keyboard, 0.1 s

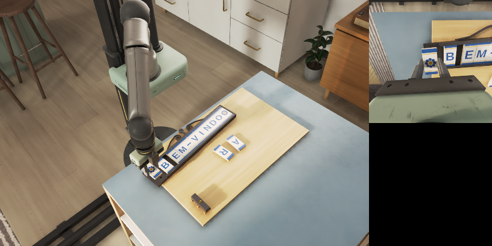R -194 1022 694, 0 100 0, 69 0 72, 35. Base. Camera 1091, -5 75 66, 100 7 0

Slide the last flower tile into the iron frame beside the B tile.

> d3 f11 w1 x10
